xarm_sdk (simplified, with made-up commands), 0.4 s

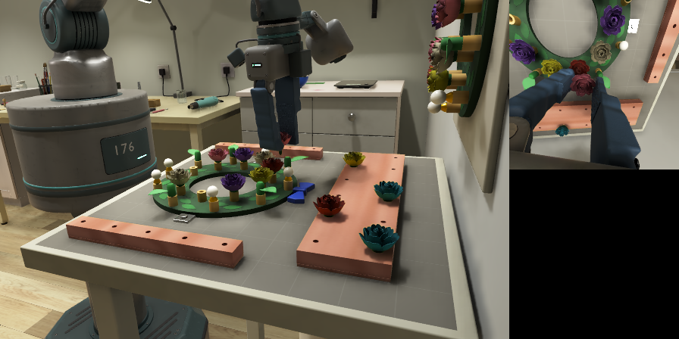R 655 -77 878, 1 9 -100, 9 99 9, 33. Camera 942 -617 1024, -52 80 -31, 84 53 -5
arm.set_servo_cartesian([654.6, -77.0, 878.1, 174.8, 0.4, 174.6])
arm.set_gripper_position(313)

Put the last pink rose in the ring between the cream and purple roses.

arm.set_servo_cartesian([605.8, -168.5, 875.6, 174.9, 0.2, 177.0])
arm.set_gripper_position(279)
